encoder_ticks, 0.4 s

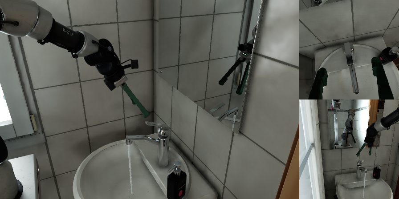R joints 53 16 70 118 -44 32 -135, 557 41 1160, 51 -1 -86, -1 -100 1, 96. Torso joints 224. Camera 265 -700 1596, 36 81 -45, 91 -41 -1
2653,2225,2840,3390,1551,2409,510,96,224

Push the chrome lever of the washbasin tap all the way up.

2742,2191,2919,3394,1625,2420,447,96,224
